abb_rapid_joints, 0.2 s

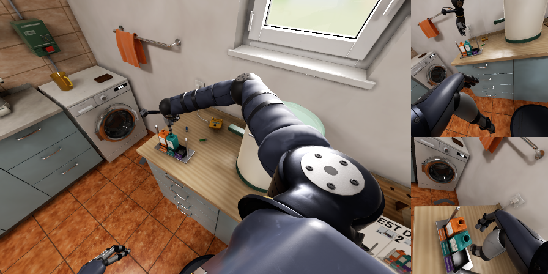R joints 83 42 -110 74 51 -55 86, 672 -342 204, 0 2 -100, 84 -54 -1, 39, tips 15 20 124, 24 73 125, 7 74 126, -10 40 66, -21 39 60. L joints -21 14 0 126 53 -80 -32, 302 121 147, -18 -29 -94, -66 74 -10, 96, tips 15 12 123, 21 -106 124, 4 -106 125, -13 -107 122, -28 -104 102. Torso joints 924. Base. Head -44 47. Camera 108 -54 775, 49 -47 -73, -69 -72 0
T_ROB_R: MoveAbsJ [83.5,42.4,-109.9,73.7,51.4,-54.7,85.8], vmax, fine, tool0;
T_ROB_R: g_MoveTo 38.8;
T_ROB_R: Set_thumb [14.9,19.9,124.2];
T_ROB_R: Set_index [23.8,73.2,125.4];
T_ROB_R: Set_middle [6.6,74.2,125.7];
T_ROB_R: Set_ring [-9.8,40.1,66.1];
T_ROB_R: Set_little [-21.0,38.6,59.5];
T_ROB_L: MoveAbsJ [-20.9,14.1,-0.3,126.1,53.2,-79.6,-32.4], vmax, fine, tool0;
T_ROB_L: g_MoveTo 96.0;
T_ROB_L: Set_thumb [15.0,12.0,123.1];
T_ROB_L: Set_index [21.1,-105.7,124.2];
T_ROB_L: Set_middle [4.0,-106.2,125.3];
T_ROB_L: Set_ring [-12.5,-106.9,121.5];
T_ROB_L: Set_little [-28.1,-104.4,102.2];
Set_torso [924.0];
Set_base [0.0,0.0,0.0];
Set_head [-43.9,47.1];

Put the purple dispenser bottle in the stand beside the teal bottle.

T_ROB_R: MoveAbsJ [89.9,50.2,-107.7,81.0,57.6,-54.4,70.2], vmax, fine, tool0;
T_ROB_R: g_MoveTo 38.9;
T_ROB_R: Set_thumb [14.7,20.0,124.0];
T_ROB_R: Set_index [23.8,73.2,125.6];
T_ROB_R: Set_middle [6.6,73.7,125.5];
T_ROB_R: Set_ring [-9.9,40.0,66.0];
T_ROB_R: Set_little [-20.8,38.6,59.6];
